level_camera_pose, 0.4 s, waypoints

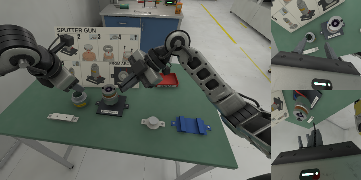R -39 299 291, -71 69 -13, 48 35 -80, 3. L -213 300 314, 3 88 47, 74 29 -60, 62. Base. Head -12 47. Camera 493, 0 73 68, 100 0 0
R490575323429569487548535420003 L447575329503588547574529440062 B500500500 E500500

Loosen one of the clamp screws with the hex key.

R490575323429569488548536420000 L461559318508587549509549413062
